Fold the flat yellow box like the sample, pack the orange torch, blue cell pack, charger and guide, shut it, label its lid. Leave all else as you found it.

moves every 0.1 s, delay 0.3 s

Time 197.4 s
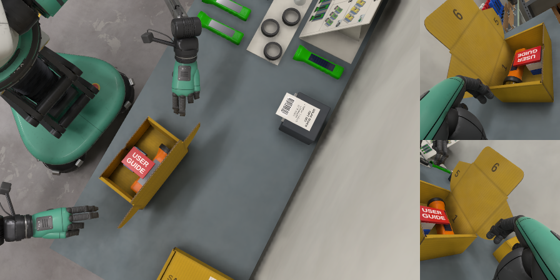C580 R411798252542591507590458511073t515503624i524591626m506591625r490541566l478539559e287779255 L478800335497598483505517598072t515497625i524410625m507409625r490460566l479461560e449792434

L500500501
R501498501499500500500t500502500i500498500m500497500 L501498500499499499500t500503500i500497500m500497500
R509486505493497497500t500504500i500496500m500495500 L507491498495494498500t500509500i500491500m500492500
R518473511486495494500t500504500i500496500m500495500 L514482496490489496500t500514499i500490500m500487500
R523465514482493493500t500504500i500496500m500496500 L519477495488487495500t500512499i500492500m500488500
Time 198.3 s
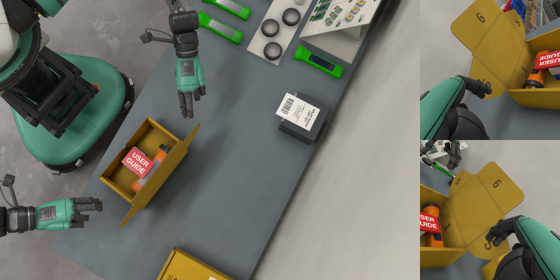C580 R420784257550586488584455531060t515509624i524585626m506584625r490541566l478539559e296780252 L486790332509594466488534593096t515512623i524397625m507394626r490460566l479461560e448791437

R526467511481493492500l500500501e530494496 L506493492487486494500
R526469510481493492500r500500501 L506497488487486495500
R527469508482493492500m500501500 L509497483487486495500
R528471506482493493500 L513498479486486495500
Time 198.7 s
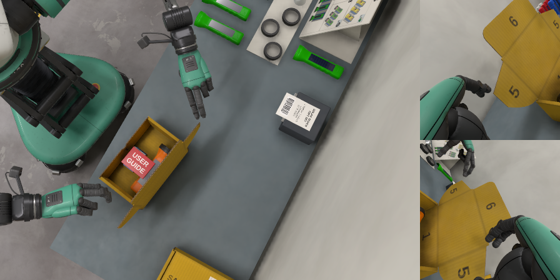C580 R430772260558577475577457548058t515510624i524584626m506583625r490540566l479539559e308779250 L490786329521587455476549584096t515512623i524395625m507394626r490460566l479461560e446791441

R529472505482493493500 L516499476486486494500
R527476505481493492500 L518499475487486494500
R525480505482494492500 L518499475487486494500
R522486503482494492500 L518499476487486495500
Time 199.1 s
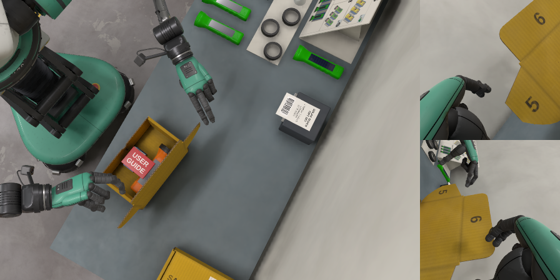C580 R441760262568563464567465565060t515509624i524584625m506584625r490540566l479539559e321777250 L495784320536575445465565567096t515512623i524395625m507394626r490460566l479461560e445798437

R520490502482493492500 L517500477488486495500
R518496501481493492500 L512500485492490496500
R516500500481493493500
R514503500482493493500 L501499500
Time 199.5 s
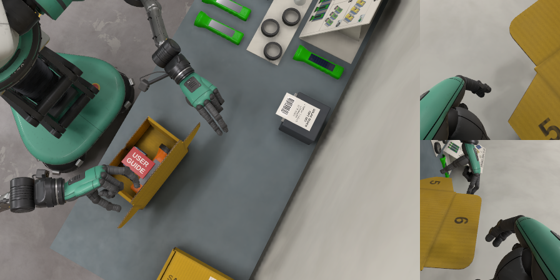C580 R452752263579543456556479580060t515509624i524584625m506584625r490540566l479539559e329776251 L503783309553561441459579545096t515512623i524395625m507394626r490460566l479461560e443811422

R511505501483493493500
R503512503489496495500
R493517506
R480517514e477505496
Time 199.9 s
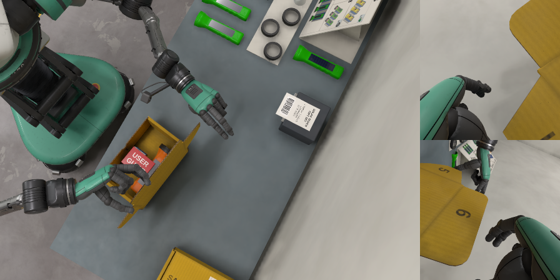C580 R458753263586527456548493588060t515509624i524584625m506584625r490540566l479539559e332778252 L504783309555560441459580543096t515512623i524395625m507394626r490460566l479461560e442814418

R471515521
R472517522
R479522517
R487526510i504500500
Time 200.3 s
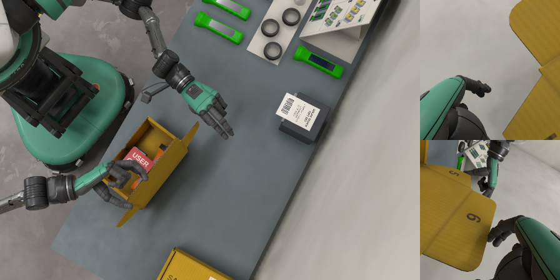C580 R450758269587522455547495588060t515509624i521585625m506584625r490540566l479539559e325780251 L504783309555559441459580543096t515512623i524395625m507394626r490460566l479461560e442814418

R491529507500500503500i505499500
R493534505502500507500i507498500
R496535503505500511500
R498529501509500515500i504498500
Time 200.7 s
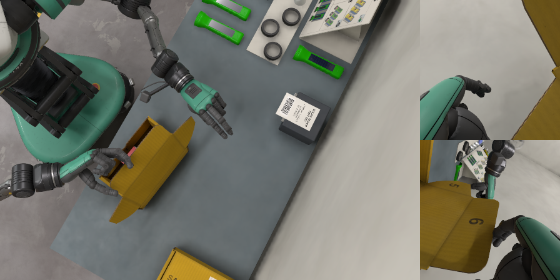C580 R443765275587523456546494589061t515509624i521586625m506584625r490540566l479539559e317783251 L504783309555559441459580543096t515512623i524395625m507394626r490460566l479461560e441814418

R501525499512501519500
R505525495513501520500
R510526492512500518500i502498501
R516527488511500516500i501498501
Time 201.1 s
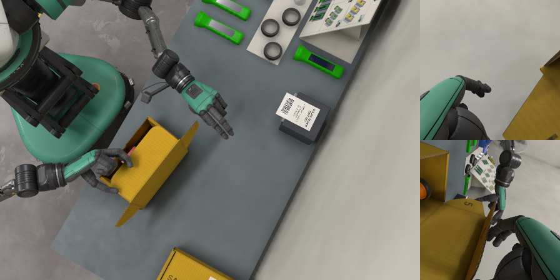C580 R442777275580546461548491587060t515509624i525585625m506584625r490540566l479539559e317784251 L504783309555560441459580543096t515512623i524395625m507394626r490460566l479461560e442814418

R515525488509500513500i499500500
R493517498506500508500t505500501i498501500
R468504511504501503500t504499500i498505499m500503500e471496496
R460491514506506498500t502492500i498511500m500509500
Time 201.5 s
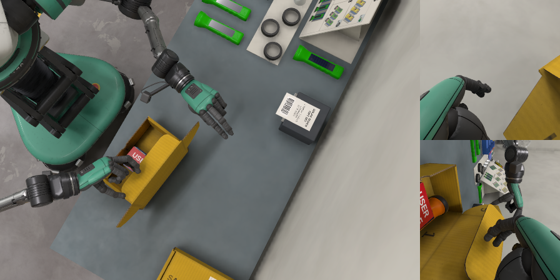C580 R446787272570564468549489586062t513507624i526583626m506584625r490540566l479539559e325784251 L504783309555560441459580543096t515512623i524395625m507394626r490460566l479461560e442814418

R468482510510510494500t500487500i499516499m500515500
R477480505513513493500t499484499i500516499m500520499
R482481501514514493500t499487499i500511499m500520499
R486481496515514492500m500511499
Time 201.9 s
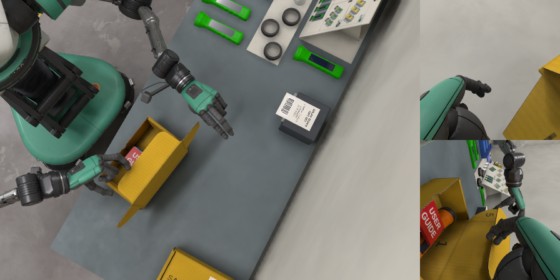C580 R434785276569566469555480581079t516500625i523595625m506593625r490540566l479539559e312783250 L504783309555559441459580543096t515512623i524395625m507394626r490460566l479461560e442814418

R489481491515514492500m500501500
R494482484514513492500m500496501
R499483478514514492500m500496501
R504486472514514492500
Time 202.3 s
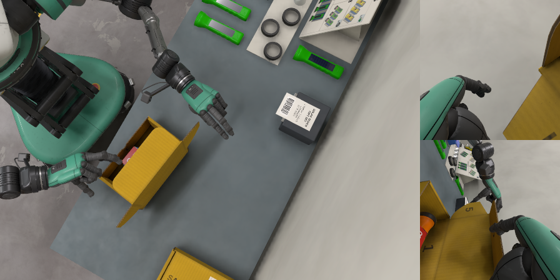C580 R428777275570565469566459563096t515488623i524606624m506611624r490540566l479539559e303782251 L504783309555560441459580543096t515512623i524395625m507394626r490460566l479461560e442814418

R507486468514514492500
R509486466514514492500
R510486466514514492500
R511490466513514493500
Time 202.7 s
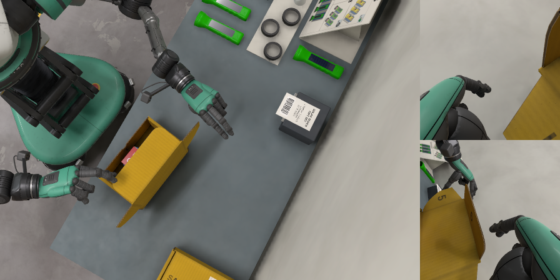C580 R429771264571563468570442541096t515487623i524606624m506607625r490540566l479539559e300783252 L504783309555560441459580543096t515512623i524395625m507394626r490460566l479461560e442814418

R511495467513514492500
R513503469514514492500
R515511470514514492500e517522504
R518521472514514492500
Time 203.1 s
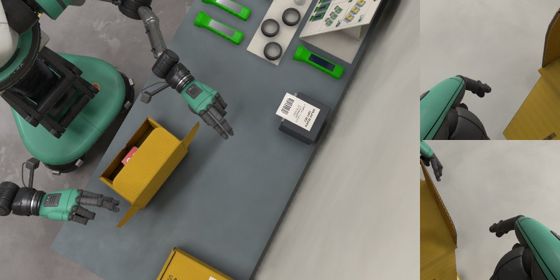C580 R434767249571561466568428511096t515487623i523606624m506607625r490540566l479539559e305787252 L504783309555560441459580543096t515512623i524395625m507394626r490460566l479461560e442814418

R520528474513514492500
R521535476514514492500
R520537478513514493500
R513526486508509495500
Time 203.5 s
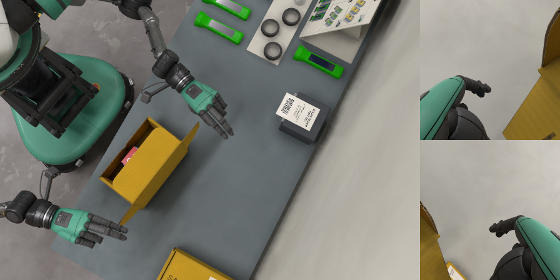C580 R441776238571561464559421484096t515488623i523606624m506607625r490540566l479539559e313798254 L504783309555560441459580543096t515512623i524395625m507394626r490460566l479461560e442814418

R506511495503504498500
hold
hold
hold
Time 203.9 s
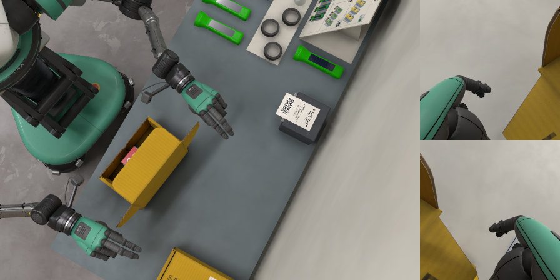C580 R445785232571560463552420470096t515488623i523606624m506607625r490540566l479539559e320809260 L504783309555560441459580543096t515512623i524395625m507394626r490460566l479461560e442814418

R503499507499500499500 L495499496499500499500
R505498513498500497500 L489498493498500498500
R503498515 L487498494
R500499512499500499500 L489499497
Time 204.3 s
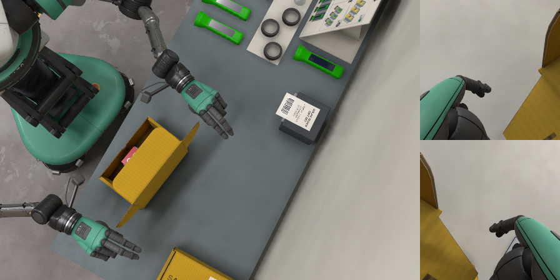C580 R446785233571560463552420471096t515488623i523606624m506607625r490540566l479539559e320809260 L504783308555559441459581543096t515512623i524395625m507394626r490460566l479461560e441814418

R497499512 L489499500500500499500
R495499515 L486500501
R493499517t506500501 L482500503
R491499519t509501501e494503501 L480500504t507500501
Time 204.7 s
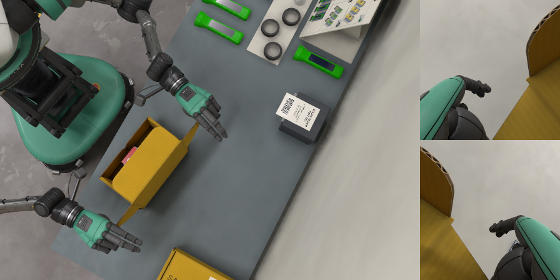C580 R446784238572558461551418472096t509487622i523606624m506607625r490540566l479539559e321812262 L499782307556557440461582542096t510512623i524395625m507394626r490460566l479461560e440817417

R491499521t512501502 L477500504t510500501
R491500524t513502502 L475500502t511499501
R493501525t511502501 L474500499t511499501
R496501526t509502501 L474501496
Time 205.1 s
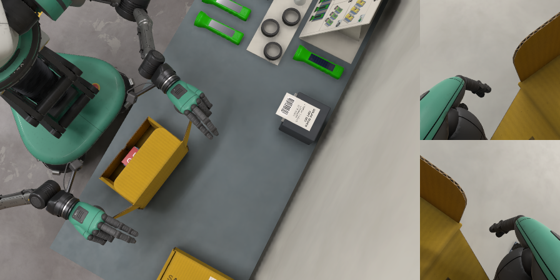C580 R442784244572558462551418473096t511487622i523606624m506607625r490540566l479539559e318813262 L492782309556557440462582542096t510513622i524395625m507394626r490460566l479461560e438819419

R501501526 L475501493t506500501
R504500526501500500500t503499500 L476501489499500502500
R507500523506497499500t501500500 L481500486497503506500t502499501
R509500517512494498500t499499500 L486500485495506511500
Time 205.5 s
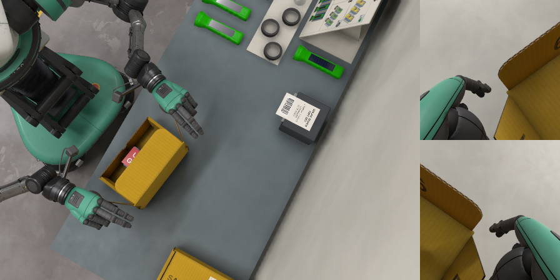C580 R440784254572558462551418472096t520489623i523606624m506607625r490540566l479539559e319816264 L482783308556557440461582542096t519513623i524395625m507394626r490460566l479461560e435822418

R509499508517489499500t499499500 L495499489494511515500t499499501e507492499
R507498501519486500500t499499500 L501499493495514518500
R506498496520483502500 L506498496496517520500t500499501
R507500496521480504500t501500500 L506499494497520522500t500499501
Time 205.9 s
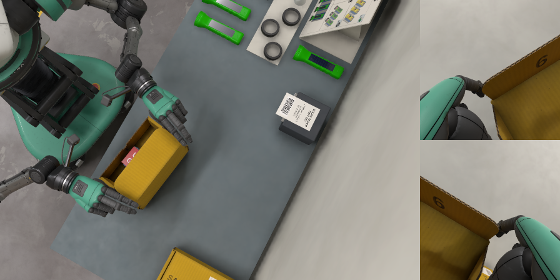C580 R444784261575561476552422465096t517488623i523606624m506607625r490540566l479539559e322817266 L476783303543561433454579542096t518512623i524395625m507394626r490460566l479461560e435823414

R508501496522478506500t501500500 L506500493499522523500
R508501496522479506500t501501500 L506502493500521522500
R505500497515487504500 L503501496500514515500
L500500499500506507500t502498501
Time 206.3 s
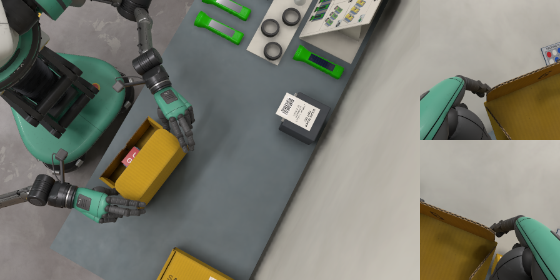C580 R447785261574566513565435461096t515487623i523606624m506607625r490540566l479539559e320808259 L477783300506566425445565553096t515513623i524395625m507394626r490460566l479461560e442813418

Rt502502501
R499499502500500500500
Lt502499500
R500500501499500501500t501510502i500495501m500494500 L499500500t501493501i500506501m500505500
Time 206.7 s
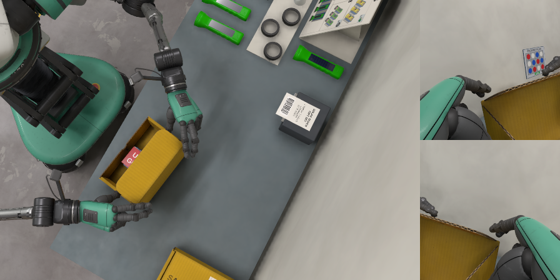C580 R448785261569566530572443461096t514487622i523606624m506607625r490540566l479539559e320803257 L477784299488566426444557560096t515512623i524395625m507394626r490460566l479461560e445809418

R498501502498500501500t501514502i500489501m500488500e498495498 L497501500502500498500t501488501i500511501m500511500
R497501503496499502500i500488501m500488500 L496501501503500497500t501492501i500511500m500511500
R497502504496499502500i500496500m500495500 L495501502503500496500t501494501m500504500
R497502504496500502500i500496500m500496500 L496502502503500496500t501494501i500494499m500504500
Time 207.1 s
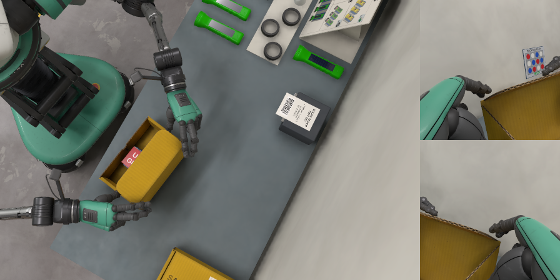C580 R448785262568567530573443462092t514493624i523600626m506601625r490540566l479539559e320803257 L477784299489567427445557561091t514507624i524402627m507399626r490460566l479461560e445809418

R497502504496500502500t501509502i500494501m500494500r500500499l500500499 L496502502503500496500t501490502i500501501
R497502504495500502500t502526501i499484501m500485499r500500497l500500497 L496501502503501496500t502474500i499511501m499512499r500500498l500500498
R497502504495499502500t503540498i499478500m500480497l501500497 L496501502503501496500t503460496i499521501m499518498r500500497
R498502504495499502500t503535497m500485498r500500497 L496502501504500496500t504461493i499520499m499518497l501500497
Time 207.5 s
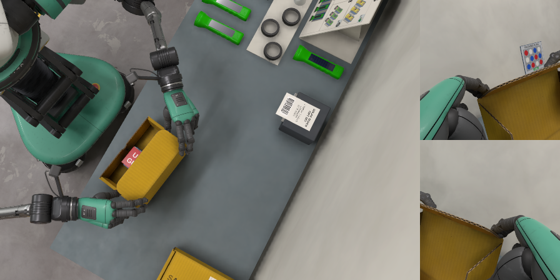C580 R446786263566571526575443466074t514503626i523593626m506591625r490540566l479539559e319801256 L475785300493571430449558564077t514498625i524405626m507407626r490460566l479461560e445808419

R498502504496500502500t503521493i499484498m500490498r500500497l501501498 L496502501504500497500t503473492i499519497m500517497r500500497
R496503505495500500500t502521489i499471494m500477496l501501498 L494503502502500496500t502488495i500511497m500509498r500500498
R492505507493499498500t500509494i500477496m500482498r500500497l500500498 L491504505499501493500t500508501i500499499m500497501r500500501l500500501
R489506509492499495500t499498499i500484498m500490500r500500497l500500498 L488505507497501491500t499526505i501488501m500484503
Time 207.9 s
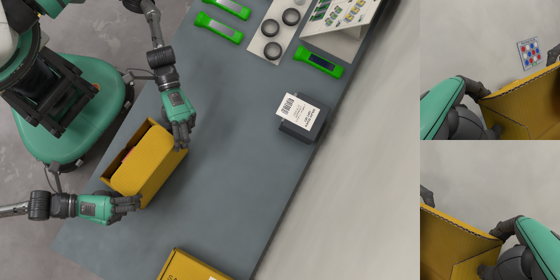C580 R445787264563574521577443470022t516536624i522575625m506571623r490540562l479540556e319800256 L474786301496575434452557567019t516462620i523426625m506430622r490460562l479461556e446807420

R488507510492499494500t498492502i500493499m500501502l500500498 L488505508497501490500t499531504i501484501m501482503r500500502l500500502
R486512512492498495500t499498501i500498500m500502501r500500499l500500499 L485510509497502490500t500516502i501498500m501498501r500500502l500500502
R482519515492497496500t501505499i500502500m500501499r500500502l500500501 L480518513498503491500t501512500i500499500m500499500r500500502
R480526517492496496500r500500502 L478525515498503491500t501505500i500501500m500502500r500500502
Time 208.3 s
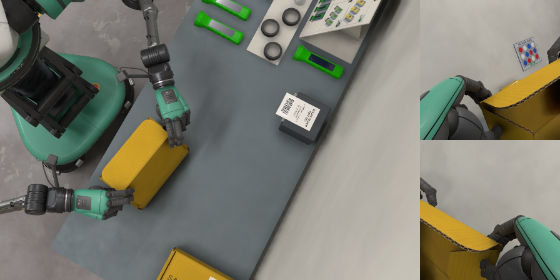C580 R441788267568572514573435477013t515534622i524564625m506559623r490540559l479540553e314802256 L470788304504572431460564565057t514488625i524416625m506415625r490460564l479461558e443809425

R480530517491497496500t501504498i499501499m500501499 L479528515498503491500l500500501
R485526513494496498500t501504499i500498499m500498499 L484524512500504495500t502505499i500496500m500496500
R491516507500494503500t501502499i500498499m500498499 L492513508503506501500t502510499i500491500m500490500
R495506501505492507500t501496500i500504500m500504500l501500501 L499503505505507506500t502510499i500491500
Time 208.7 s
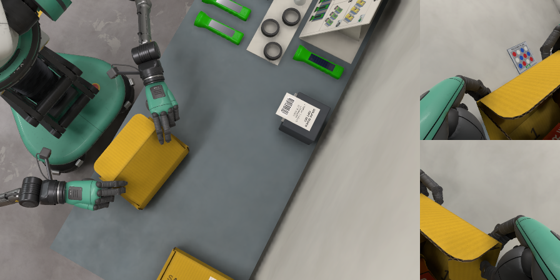C580 R433798273572569509570429488013t515537621i523568625m506562622r490540561l479540554e303805258 L462798310510569429472571565062t514495624i524417625m506417625r490460566l479461559e438812436

R496502498506492509500t501484502i500513500m500515502r500500502l500500502 L502500505506508509500
R495501498506492509500t501473502i500521500m500524502r500501504 L501500506507508509500t501503500
R495500498506492509500t501464501i499526499m500530501l500500502 L500500506507508509500t500500501
R495500498507492509500t500472500i499524498m500522500r500500502l500500502 L500499505506508508500t499496501
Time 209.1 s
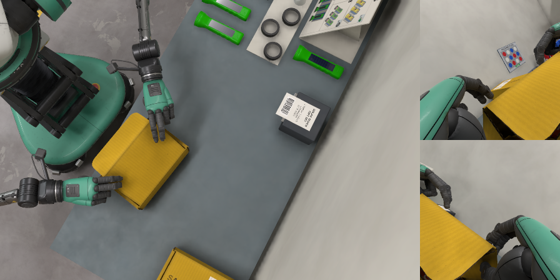C580 R431801274565573518575435492025t515531622i524573625m506568623r490540561l479540555e299798256 L460800312500574432473565571081t516504623i524408625m506408625r490460566l479461560e439806441

R495500499507492509500t499489500i499517497m500508500r500500502 L500500505506509509500t499494501
R496498500508494510500t499502501i501499501m500497501l500500502 L500499504507506510500t499500500i500496500m500494500
R497495501509497512500t499500501i501496502m500501501 L499496503510502512500i500496500
R498493502510501514500t500498500i501494502 L498494502511499513500t500503500m500496500
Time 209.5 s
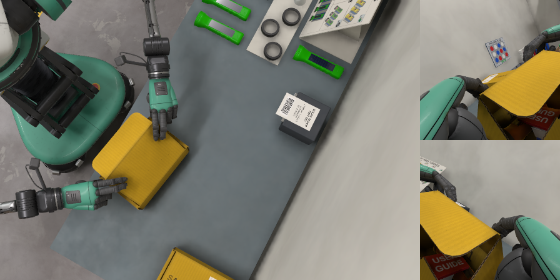C580 R429801274553579531584445495089t516496624i523603623m506597624r491540565l478540558e300793254 L460800314484579440474555579081t515502624i524405625m506408625r490460566l479461560e442802440

R498493501510502515500m500504500l500499501e513491496 L497493501511498514500
R499494501510503515500e513491496 L497495501512498515500
R499495501511503515500t500499500 L498495501512498515500i500501501
R499495502511503515500i500498500 L498495501512497514500i500502501
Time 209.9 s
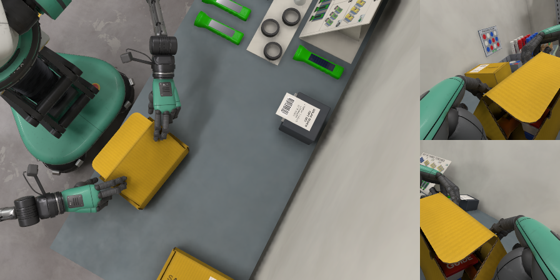C580 R427800275539582543592462490087t515497624i524599625m506598625r490540566l478540559e305792253 L459798316469582452467538586088t515504624i524400625m506402625r490460566l479461560e445800435

R498495502510502515500i500499500 L498495501511497514500
R498495502510502515500m500499500 L498495501511498514500
R499495502510502515500 L498495501512498514500i500501500
R500496503508505512500t500502500i500498500m500499500 L497496500509495511500t500497500i500504500m500501501
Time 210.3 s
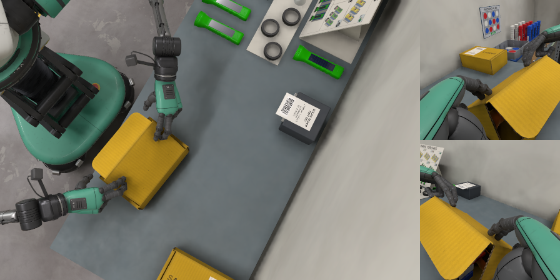C580 R426797276522581555597487482088t515496624i524597625m506599625r490540566l478539560e311789252 L458796317453581465457513589088t515504624i524401626m506400625r490460566l479461560e448797430

R501498505503510507500t500509501i500495501m500496500r500500499l501500499 L495498498505489505500t500498500i500502500m500501500
R501500508499515502500r500500498l501500498 L493500496502485500500t500492501m500505500r500500499l500500499
R502500509497517500500t500506501r500500497 L493500495502484497500t500494501r500499498l500500498
R502500508497517500500l500501498 L493500495501484497500t500493501i500502501m500506501
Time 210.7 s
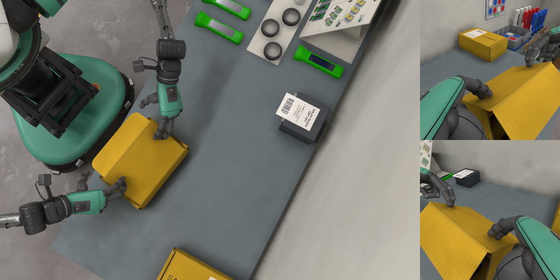C580 R426796277516578560596502471081t515501625i524594626m507598625r490540565l479539559e315787251 L456795316446578468447499585085t515502624i523405626m507400625r490460566l479461560e450795426

R503500508498516500500t500503500i500497500m500496500r499501498 L493500495501483497500i500502500r500500498l500500498
R503500507499513500500r499501498l500501498 L494500496501487498500m500504500r500500498
Rt500503500 L496500498500493499500
Rt500503500i500498500m500496501r500500498l500500498 L499500499l501500499
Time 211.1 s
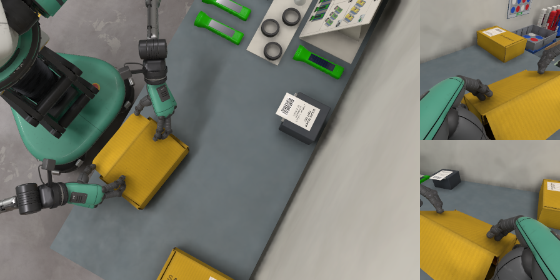C580 R428796280528580553588501452075t515504625i524592626m507596625r490540563l479540557e313786251 L454795314457580459431500573076t515495626i523406626m507403626r490459564l478461558e450794429

Ri500498500r500501498l500500498 Lr500500499
Rt500501500i500499500r500501498
Rt500499500i500501500m500498500 Lr500499499l500499499
Rt500497500 Lr500499498
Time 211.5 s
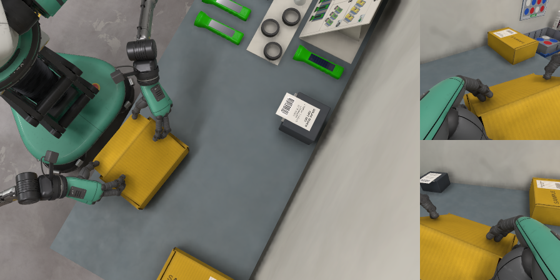C580 R428796281531580551585500447069t515507625i524589626m507594626r490542560l478540554e313786251 L454796313460581457427500568074t515494626i523406626m507405625r490459562l479461556e450794429

Rm500499500r500499501l501500501 Ll500499498
Rt500497500i500501500r500499502l501500502 L500499501r500500498
Rt500495499i500505499m499500500l500500502
Rt500495499r500500502 Lr500499498l500500499
Rr500500502l500500502 Lt500506499m499500501r500501506l500501505
Ri500501500r500500502
Rr500500502l500500502 Lm499500500l500501505
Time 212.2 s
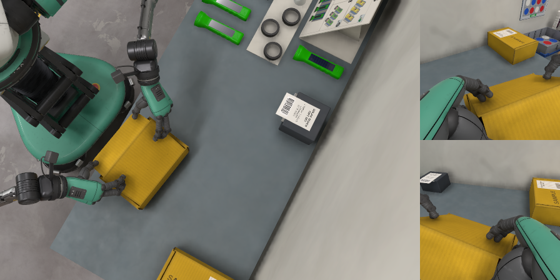C580 R428796281531580551585500447078t515501625i524593625m506594625r490541562l478540556e313786251 L454795314460581457427500568073t515494626i523406626m507406625r490459559l479459554e450794429

Rr500500502
Rr500500502
L499500500m500501500
Rr500499501l501499501 Lt500501500
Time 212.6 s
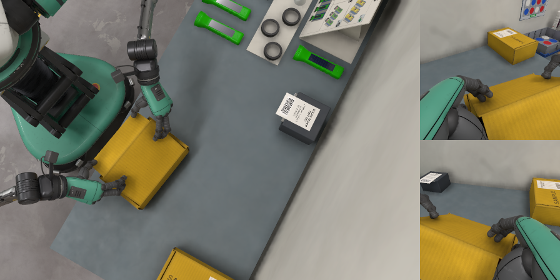C580 R428796281531580551585500447080t515499624i524594625m506595625r490541565l478540558e313786251 L454795314460581457427500568079t515500625i523406626m506405625r490460566l478461560e450794429

Rt500502500i500498500m500500499 L500500500t500499500
R500501500498500497500t500505500i500494500m500501500 L500501500498500497500t500496500i500503500m500501500
R500503501495501494500t500505500m500501500 L500503499495500493500m500501500
R500504501493501491500t500505500i500495500m500500501 L500505499493501491500t500496500i500503500m500499500
R500505501492501490500t500507500m500495500 L501505499493501491500t500496500i500503500
R501505500492501490500r500501498l500500499 L501505499493501491500t500501500i500503500
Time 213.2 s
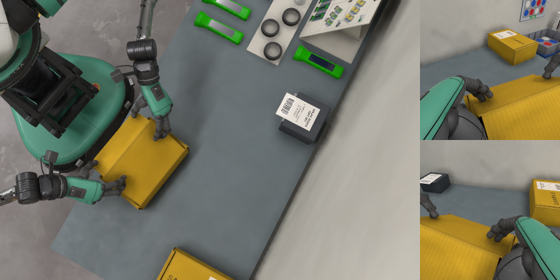C580 R428797281534581548585496447075t515503624i524590625m506596625r490540566l479539559e311786251 L454796313463581454427506568076t515497625i523408626m506405625r490460566l478461560e449794430

R501505500493501491500t500507500i500497500m500494499l500500498 L501505498493500490500i500504500m500501500
R501505500492501491500t500507500i500496500m500494500 L501505498493500489500i500509500m500501500
R501505500491500491500t500507500i500495500m500494500r500500499 L501505499493501489500t500492500i500501500m500504500l501500499
R502505500491499490500t500506500i500495500m500494500r500500499 L501505499494501489500t500500499i500499500m500501500l501500500
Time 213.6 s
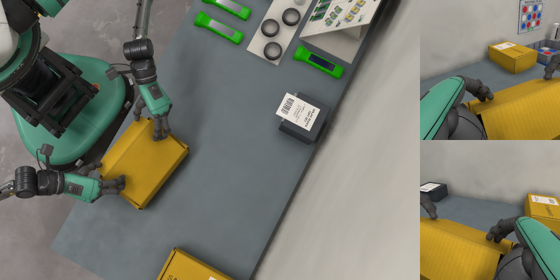C580 R429799280546580538582477448064t515509624i524586625m506591625r490541564l479539558e307788252 L455798312475580446430524567073t515497625i523413626m506405625r490460566l478461560e447796435

R502505499491499490500t500506500m500494500 L501504499494501489500t500496500i500503500m500506500
R500507500491500491500t500506500i500496500m500495500 L500506500494500489500t500496500i500503500m500510500
R498509502492501493500t500506500i500496500m500496500 L498509502495500491500m500512500
R496511504495501495500t499506500i500495500m500496500 L496510503496500494500i500502500m500505500
